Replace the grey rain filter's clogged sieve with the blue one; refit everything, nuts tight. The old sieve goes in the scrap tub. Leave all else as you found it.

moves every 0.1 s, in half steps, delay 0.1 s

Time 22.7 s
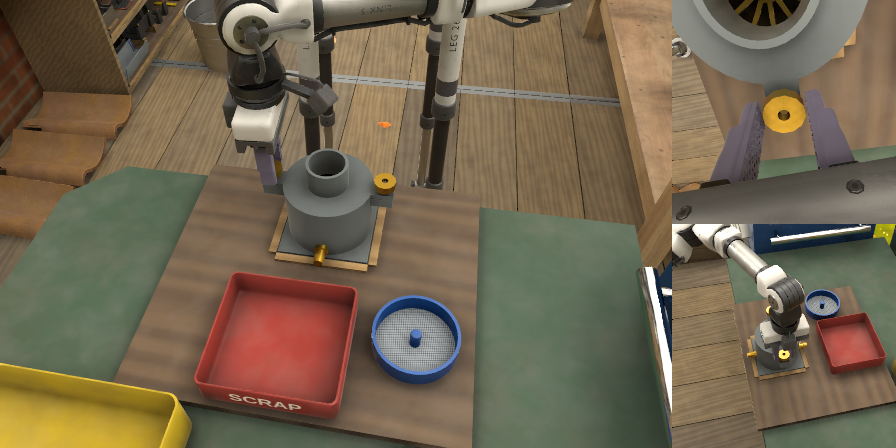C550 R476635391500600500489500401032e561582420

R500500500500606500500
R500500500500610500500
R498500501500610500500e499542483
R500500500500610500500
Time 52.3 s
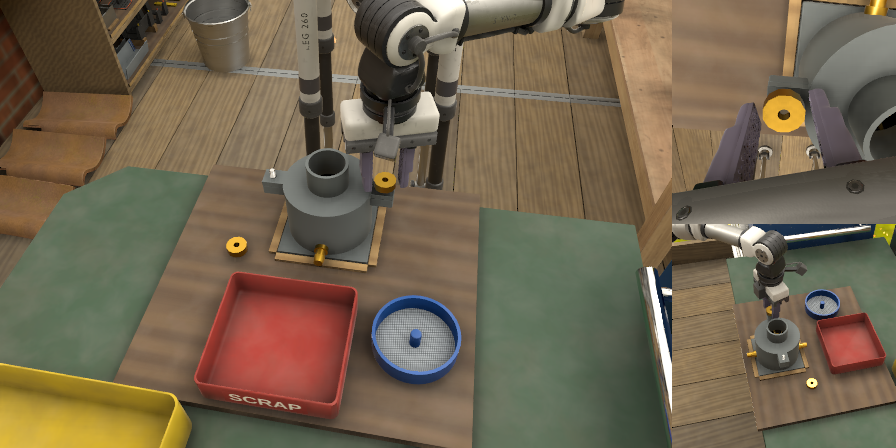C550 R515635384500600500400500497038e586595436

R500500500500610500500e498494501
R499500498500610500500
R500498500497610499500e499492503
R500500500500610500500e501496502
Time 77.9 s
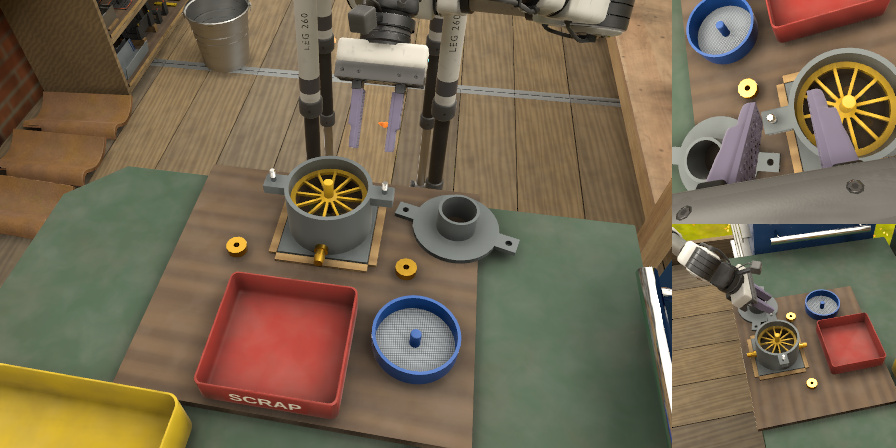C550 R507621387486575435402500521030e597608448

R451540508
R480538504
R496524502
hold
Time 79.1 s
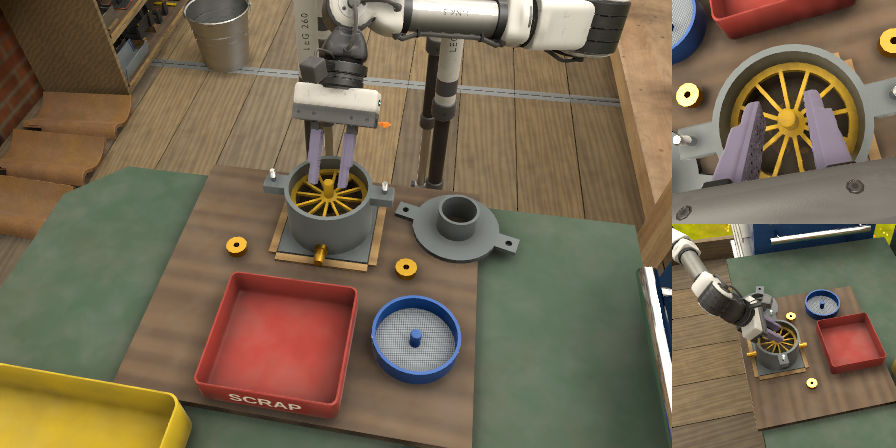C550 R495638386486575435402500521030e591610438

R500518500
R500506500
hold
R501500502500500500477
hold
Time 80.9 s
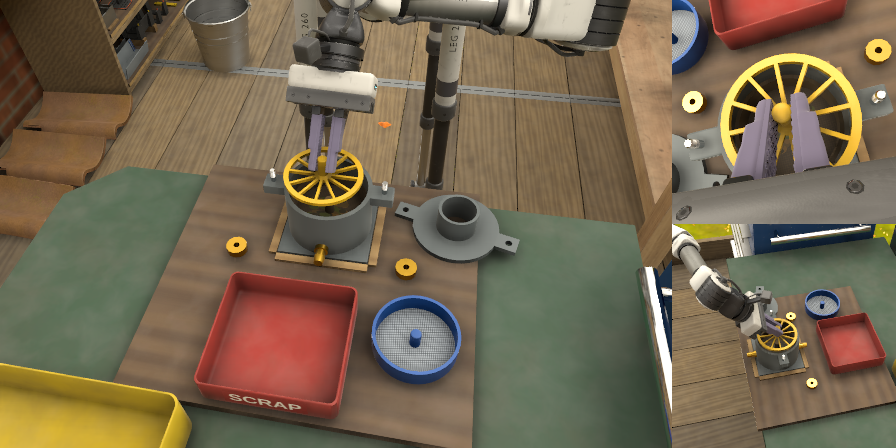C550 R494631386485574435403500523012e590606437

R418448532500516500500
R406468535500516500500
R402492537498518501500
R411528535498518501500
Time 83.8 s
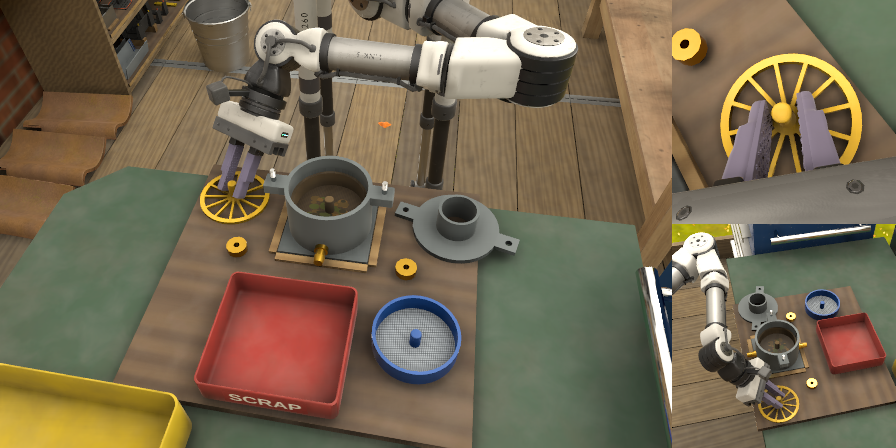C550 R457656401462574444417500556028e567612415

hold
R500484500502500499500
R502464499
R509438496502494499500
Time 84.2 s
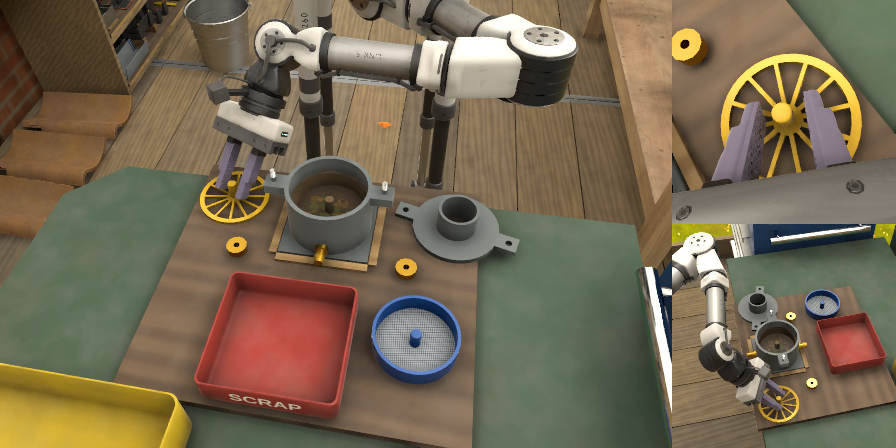C550 R457656401462574444417500556030e567611415

R521420493504486498500
R543414488505482498500
R563418483505480498497
R580428478504478498500
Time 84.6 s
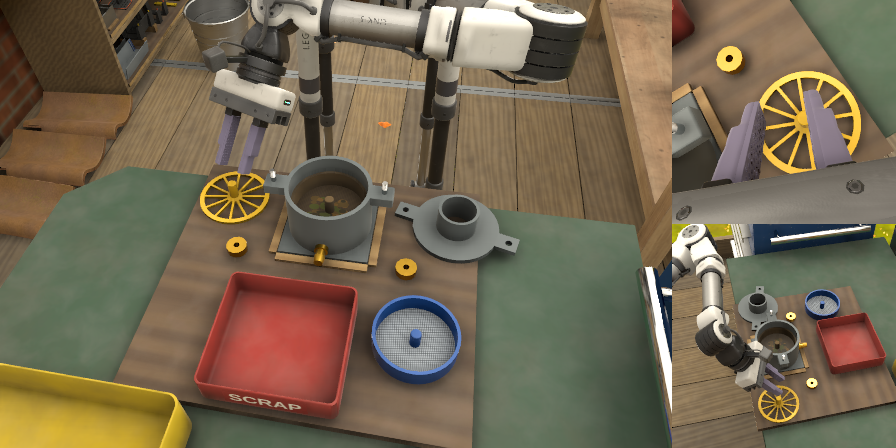C550 R461639399468576443413500549030e569603418

R589442474505478498500
R599458472505478498500
R603474472505478498500
R592502475504480498500
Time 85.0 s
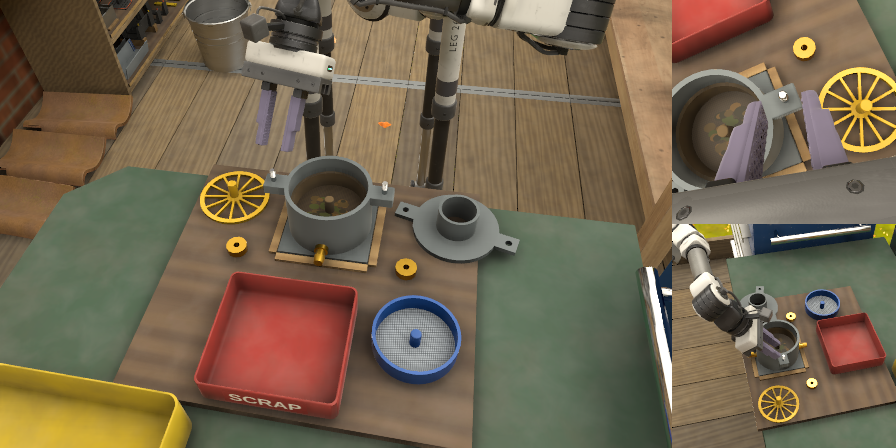C550 R480627394478579442406499535027e581599429

R574528478503482497500
R543542488503488497500
R518542496502494499500
R504526500
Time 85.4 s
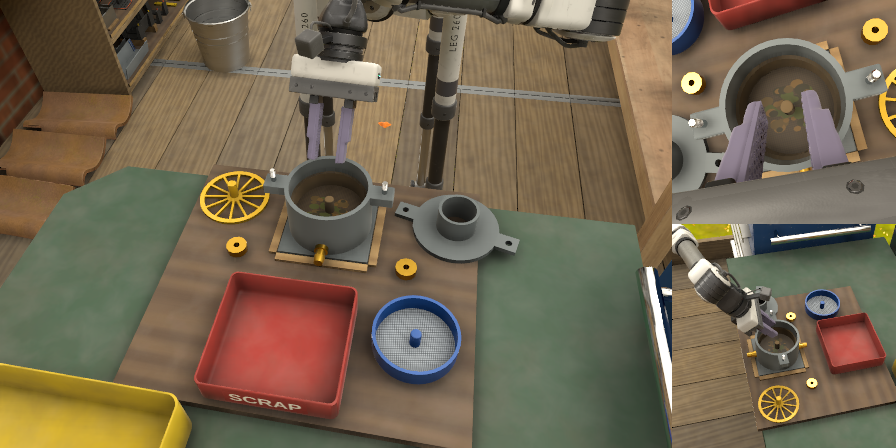C550 R496630390486580442403500523027e590604439

R500510500
hold
hold
R496508491
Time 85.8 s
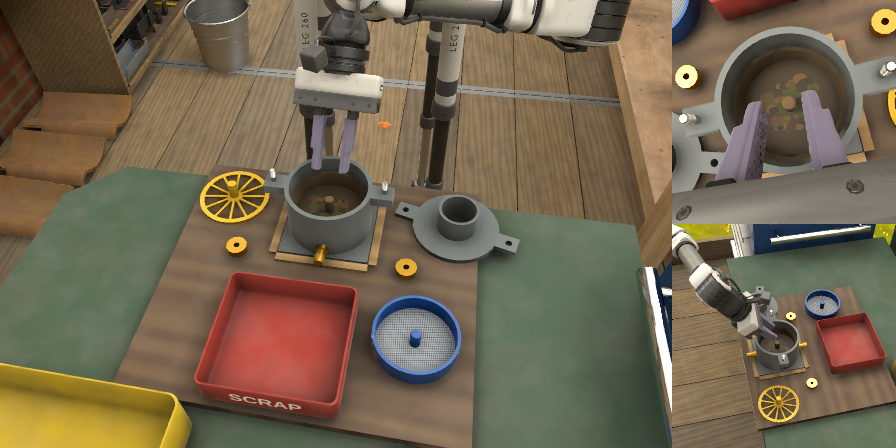C550 R496634390487580442402500522027e591606439

R495520483
R496540480
R495554485
R497552493
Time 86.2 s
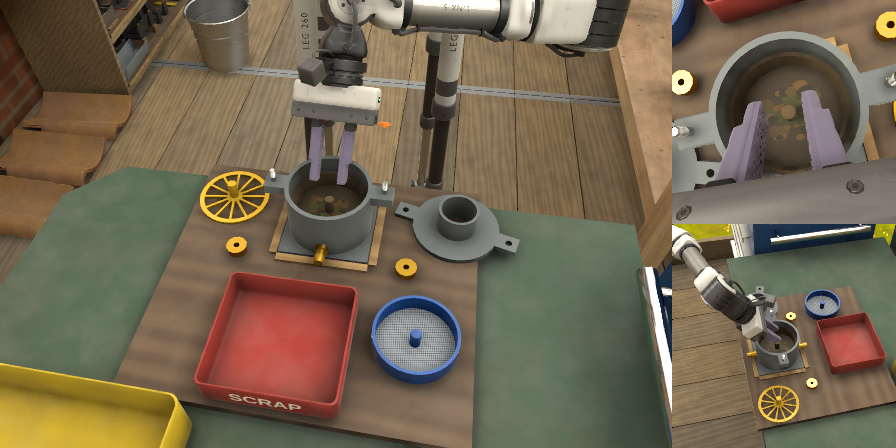C550 R495638387487581442402500522027e590608438

R499542498
R502532499
R501526502
R501516502
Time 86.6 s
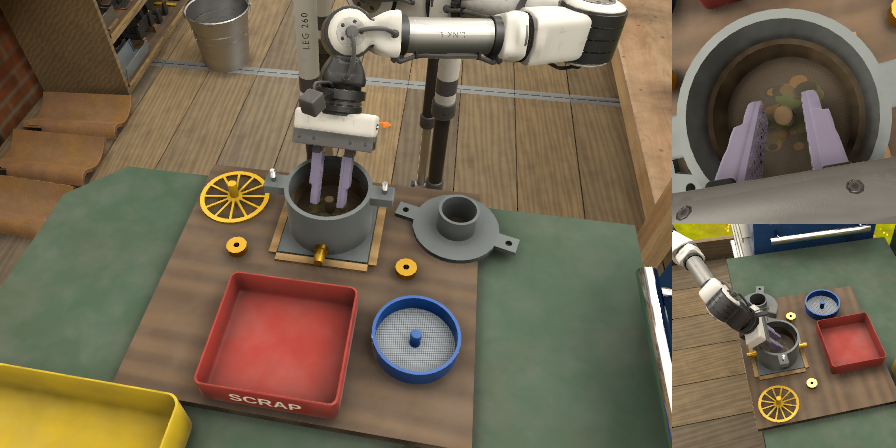C550 R495648386487580442402500522027e591613437

R500506500
hold
R498500501500500500480
hold
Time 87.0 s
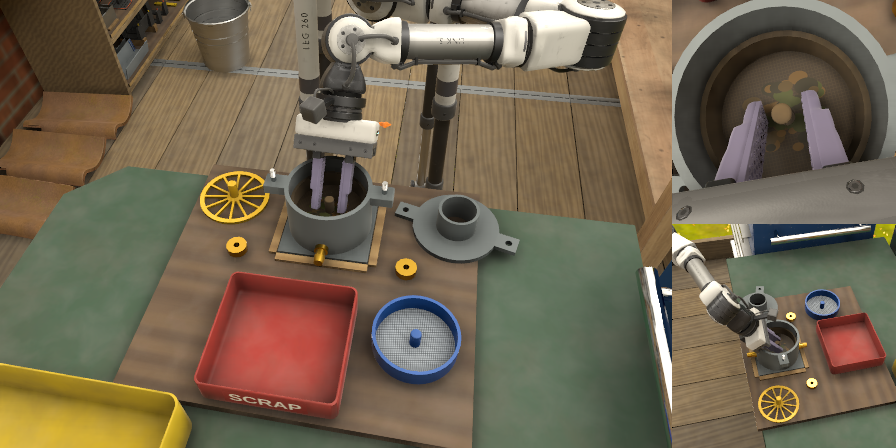C550 R495650386487580442402500522027e591614437

R500500500
hold
hold
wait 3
R500484500
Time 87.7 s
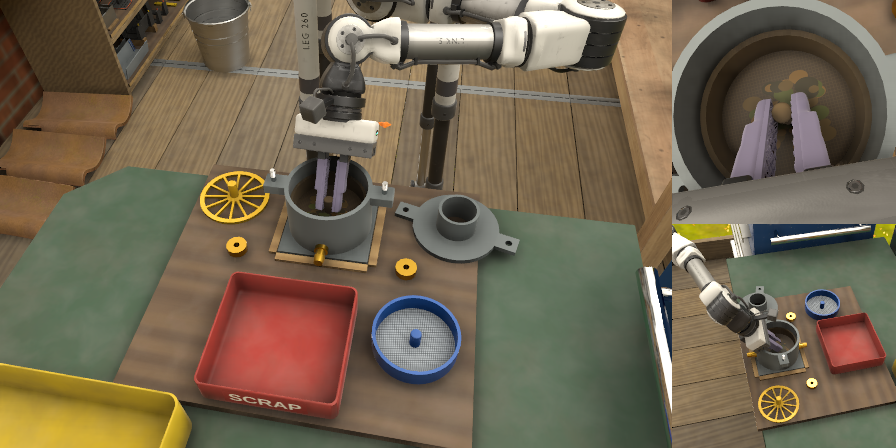C550 R495650386487580442402500522013e591614437

R500466500
R500452500
R500446500
R500442500
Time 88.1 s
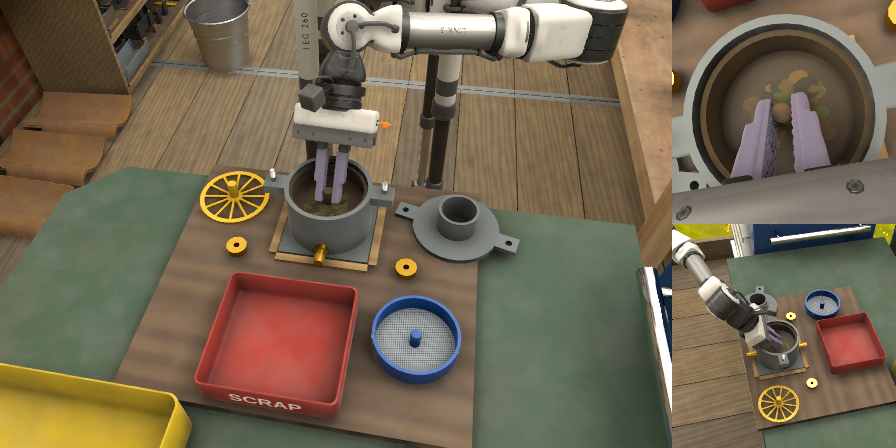C550 R495644386487580442402500522013e590611437

R499440494
R494442472
R485448447
R477466423
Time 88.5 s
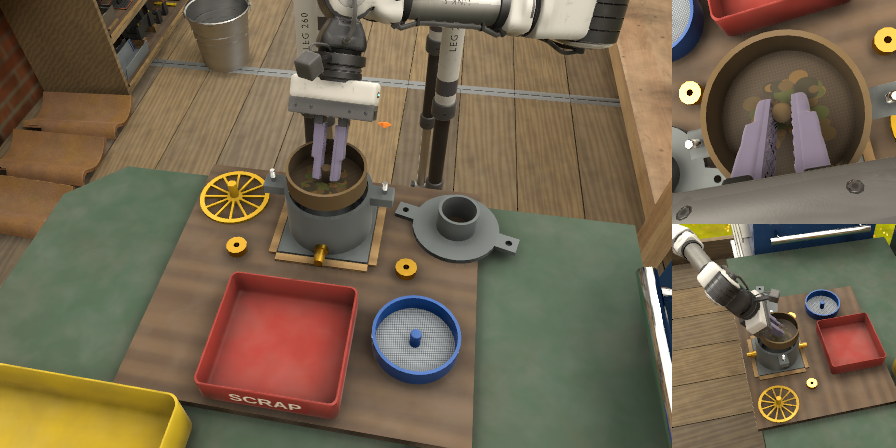C550 R495631384487581442402500522013e588604436

R472484403
R470502393
R470514393499502498500
R471524395
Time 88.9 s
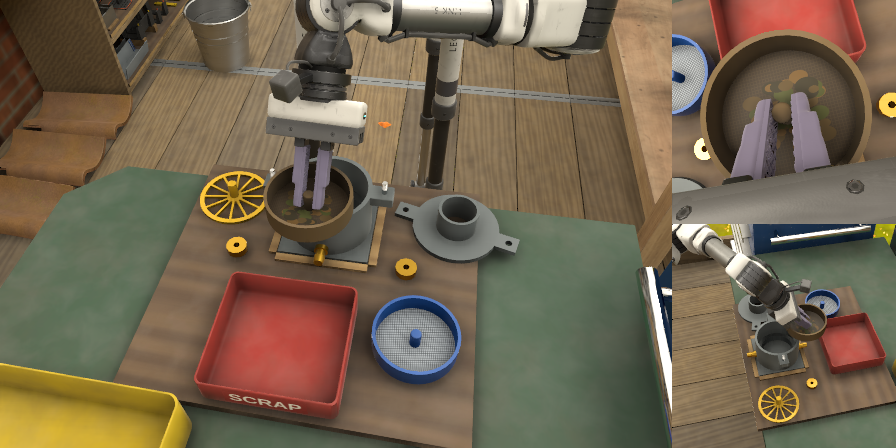C550 R490627368487581443402500522013e579602427

R472532397
R474544402
R476550416498502501500
R485550447
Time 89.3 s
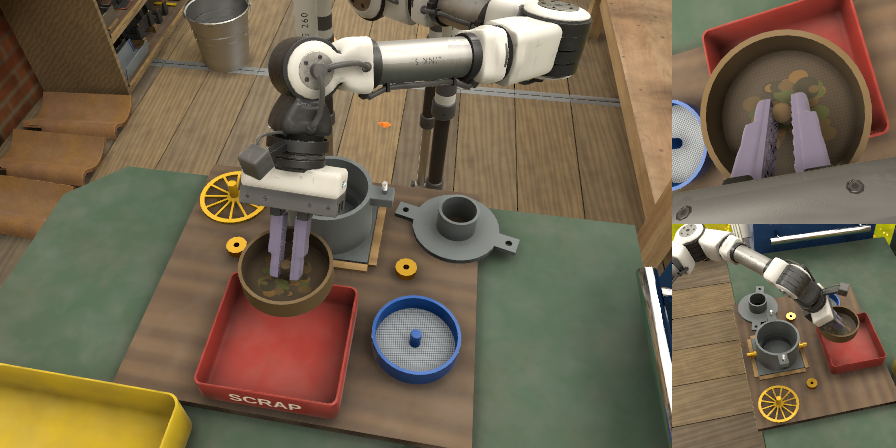C550 R483634343487581443403500523013e569605418

R494544476
R498526495
hold
R500502500
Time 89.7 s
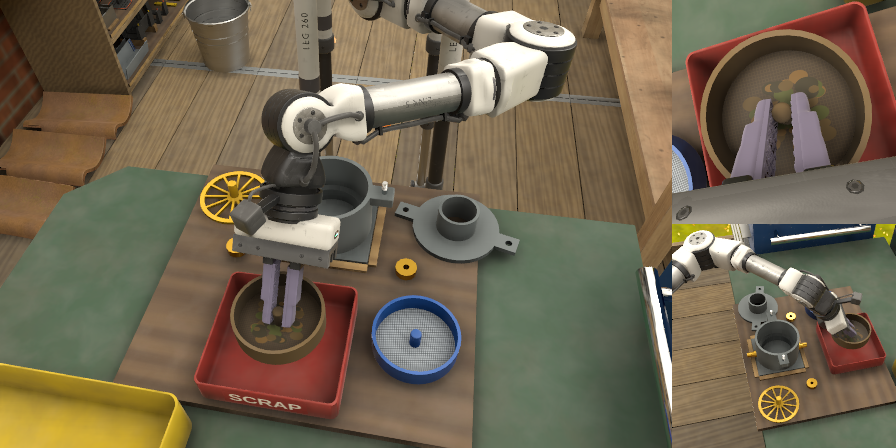C550 R481642336486581443403500523013e565609415

hold
hold
hold
R497510499
R496522495
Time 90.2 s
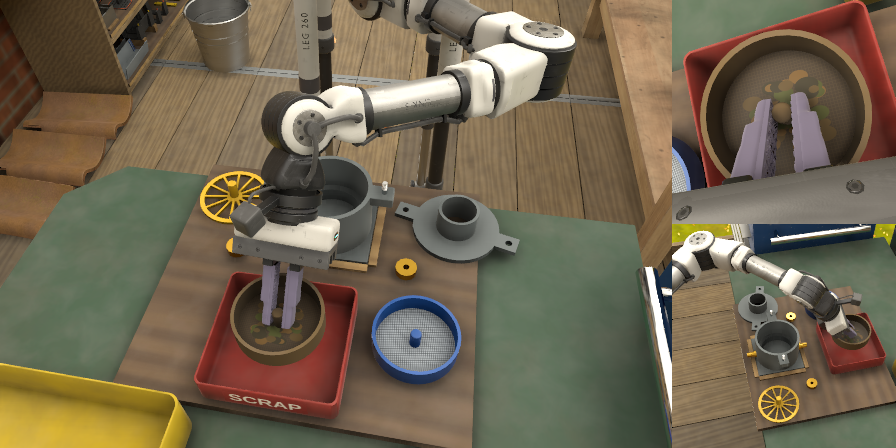C550 R481643335486581443403500524013e565609415

R496536495
R498544496
R500542500
R500534500
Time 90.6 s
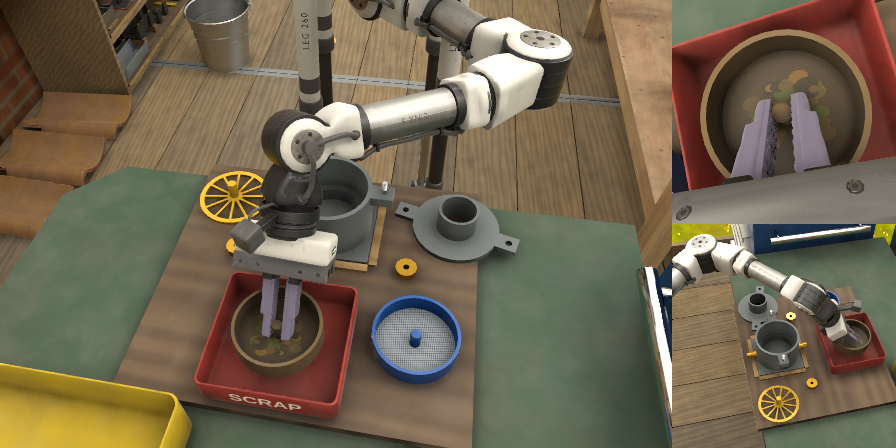C550 R480649335486581443403500524013e565613414

R500528500
R500524500
R501516502
hold
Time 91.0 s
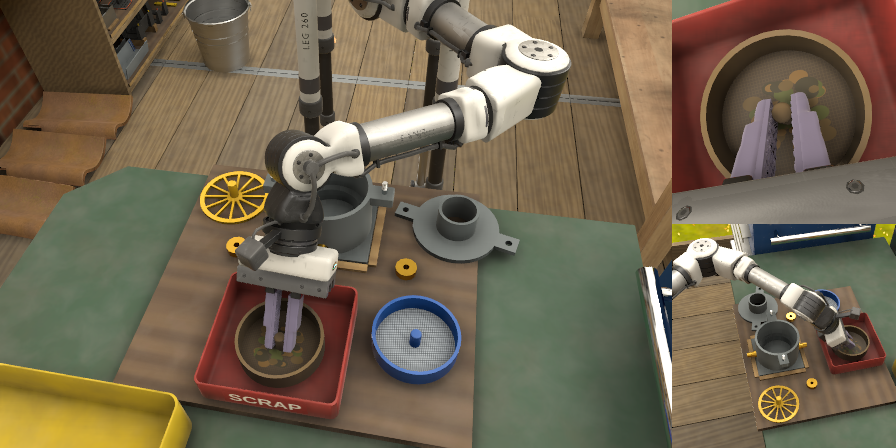C550 R480656335486581443403500523013e565616414

hold
R500504500
R500500500
hold
hold
hold
R500500500500500500514
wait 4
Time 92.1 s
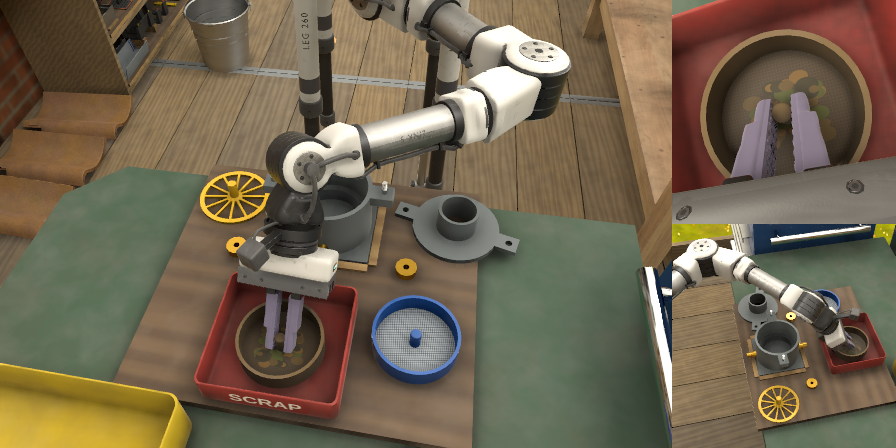C550 R480656335486581442403500523013e565617414

hold
hold
hold
R500484500
R502464499
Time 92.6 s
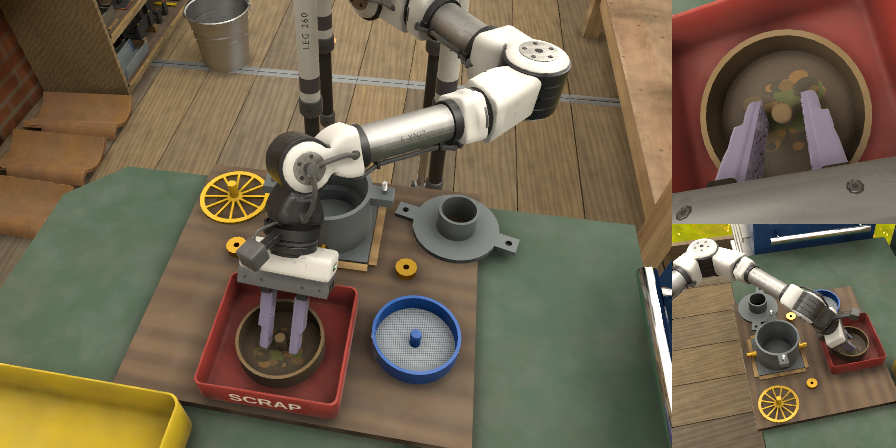C550 R480656335486581442403500523027e566617414

R511444500500496500500
R526436504500492500500
R559444509500486500500
R591462512498484501500
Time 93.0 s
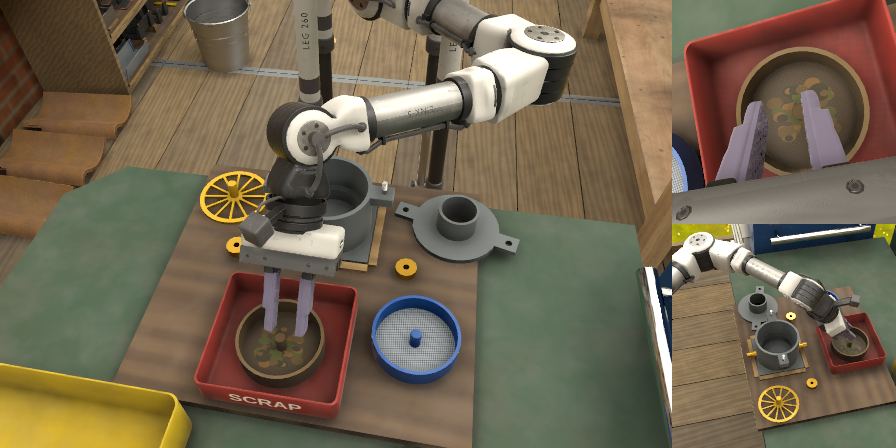C550 R484644335488580442402500520027e566611415

R609482513498482501500
R612498516500482500500
R609508515499482498500
R605512515499482498500
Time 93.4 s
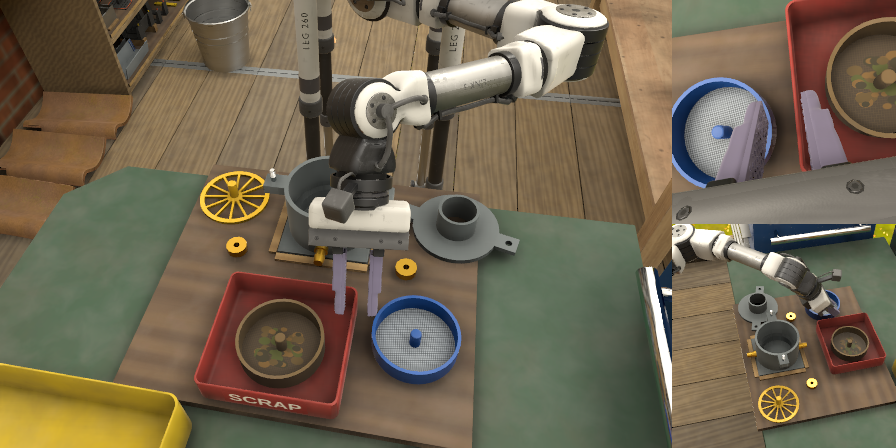C550 R507641338496580440400500506027e579609425

R582512512500486500500
R556510508500490500500
R528506503
hold
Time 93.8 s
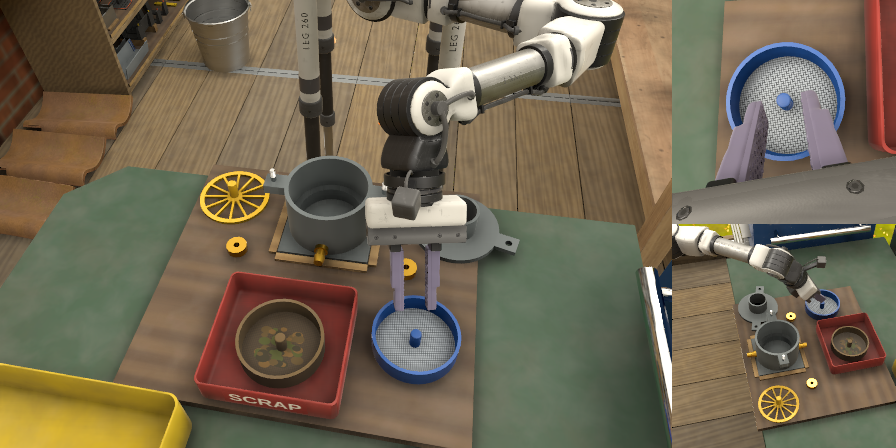C550 R523643341502579439400500497027e588611434

hold
hold
R500508489
R500516480
R498532477
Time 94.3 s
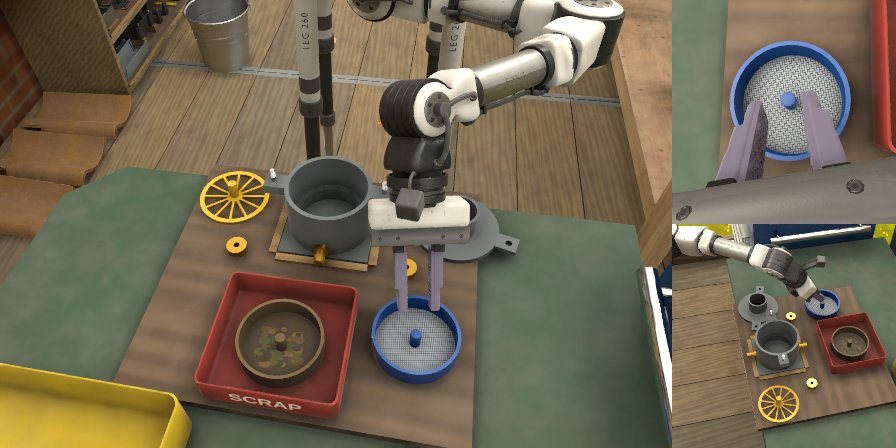C550 R523644340502580439400500497027e588611434

R500542480
R499544487
R500536496
R500530500
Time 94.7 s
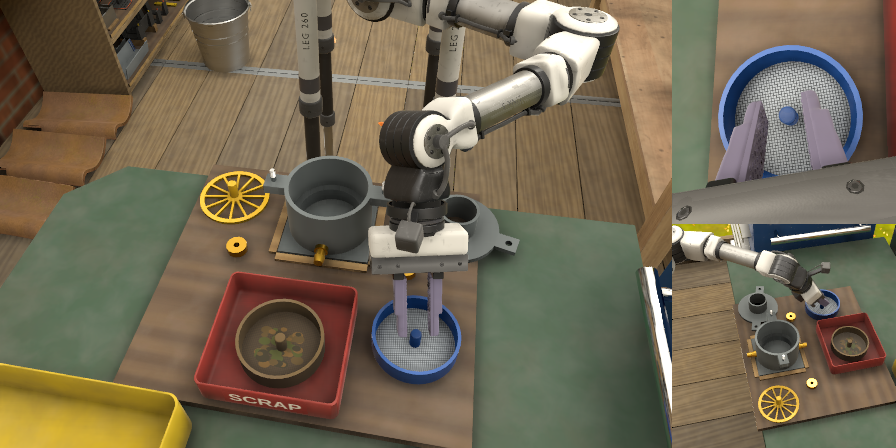C550 R523652336502580440400500497027e587616432

R501526502
R500516500
hold
hold
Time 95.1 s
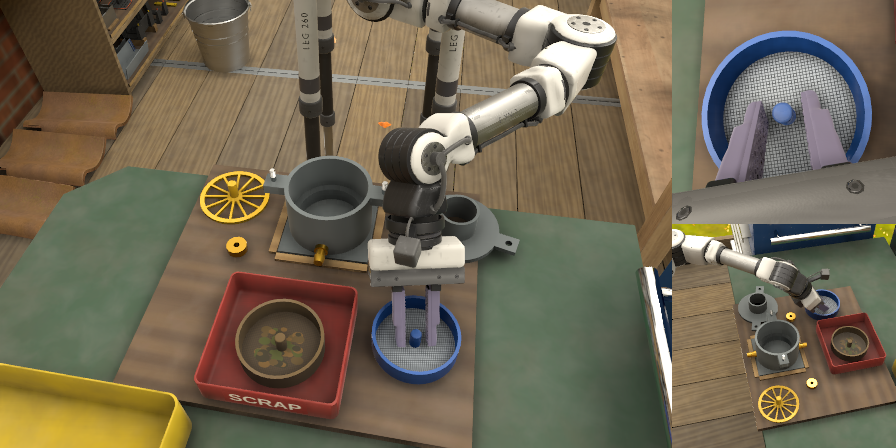C550 R523657336502580439400500497027e587618433

R500500500500500500481
hold
hold
hold
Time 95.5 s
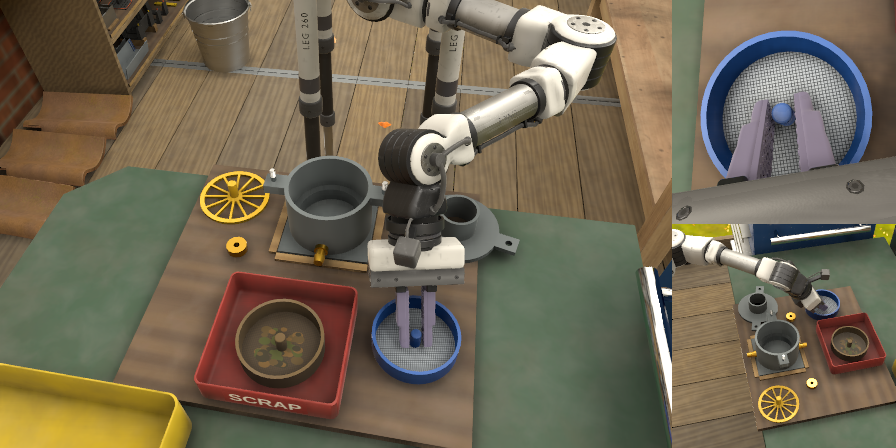C550 R523657336502579439400500497014e587618432

hold
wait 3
R500482500
R499464503500502500500
R495438509500504500500
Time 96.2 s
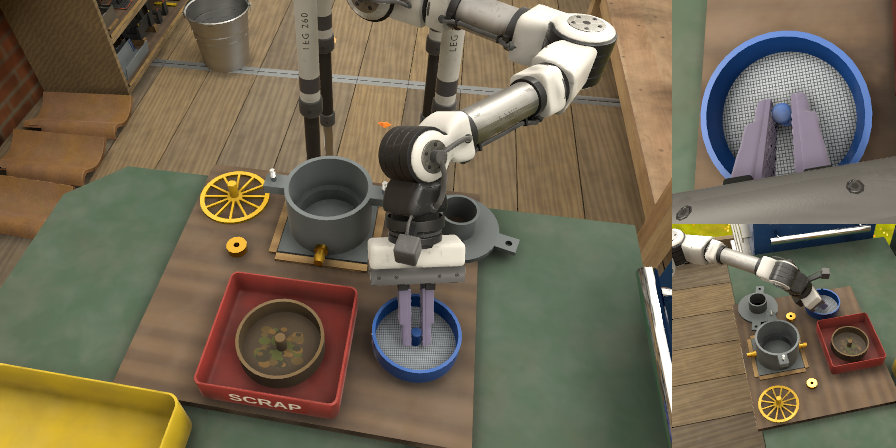C550 R523655336502580439400500497013e587618432

R490420517500508500500
R480414533500510500500
R472418550500510500500
R465428564500510500500
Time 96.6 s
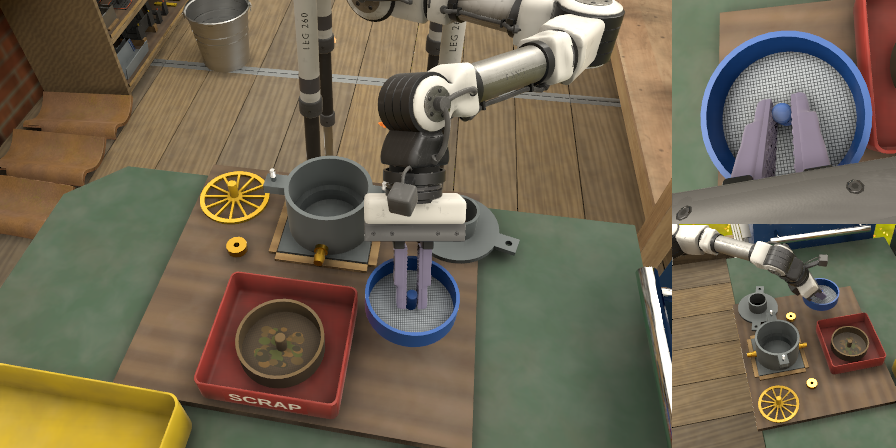C550 R520639341498580439400500503013e588610434

R462440572500510500500
R457454580500508500500
R454464584501508502500
R451474587501510502500
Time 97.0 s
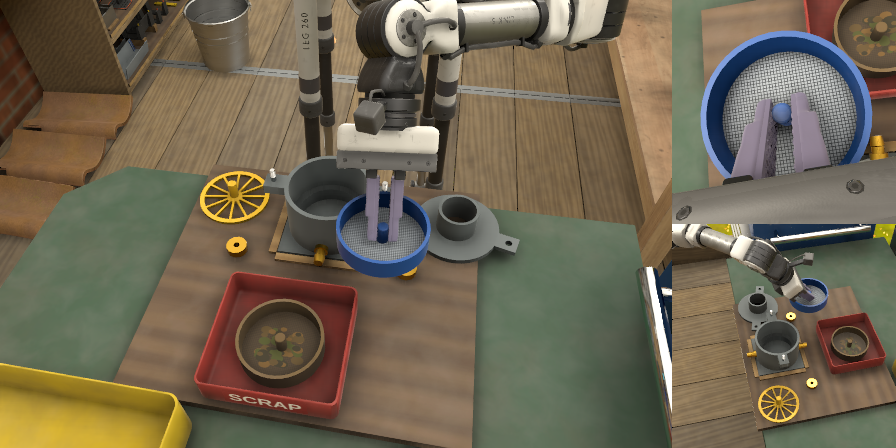C550 R511627357494579439400500510013e589603437

R452484589500510500500
R451496592500510500500
R452508589502510499500
R459524575503508501500
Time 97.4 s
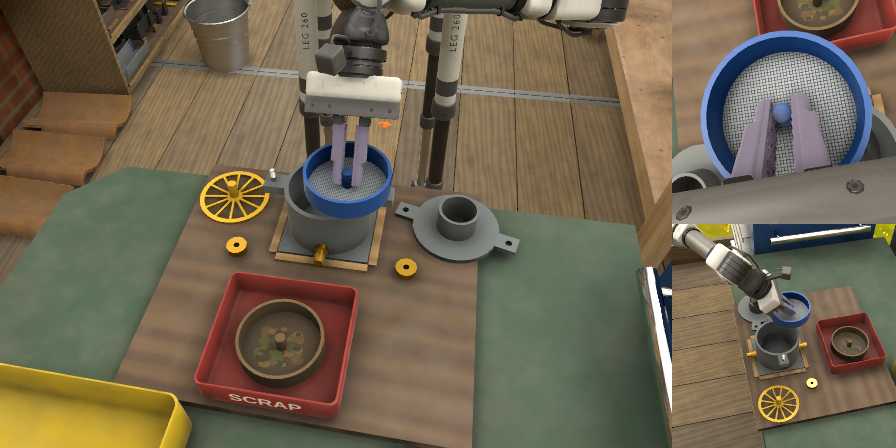C550 R501624376490579440401500517013e590599440

R468536556501508502500
R482540530
R493536510
R498522501
